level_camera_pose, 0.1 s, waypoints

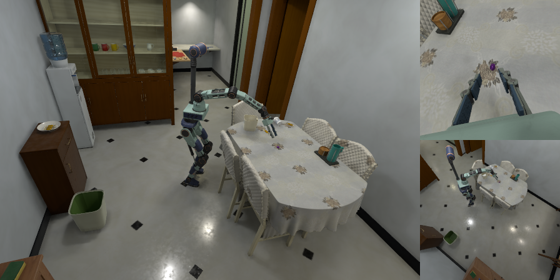R 713 1147 1893, 48 75 -45, -69 0 -72, 49. Base. Camera 2031, 3 55 83, 100 -6 0
R678787723548575455431500428049 B500500500

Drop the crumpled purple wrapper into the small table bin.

R684792713548573450428500431050
